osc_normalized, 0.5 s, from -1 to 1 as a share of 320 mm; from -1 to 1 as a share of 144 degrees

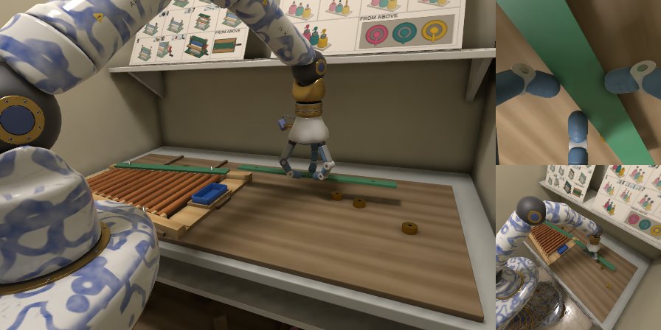R 570 -195 863, 1 0 -100, 52 -85 1, 38, tips 0 -25 132, 28 16 133, -21 12 132. Base. Camera -132 -392 1147, 84 43 -32, 44 -90 -5

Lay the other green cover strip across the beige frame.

[-0.165, 0.307, 0.029, -0.002, 0.002, -0.013, 0.68, 0.000, 0.000, 0.000, 0.000, 0.000, 0.000, 0.000, 0.000, 0.000, 0.000, 0.000, 0.000]
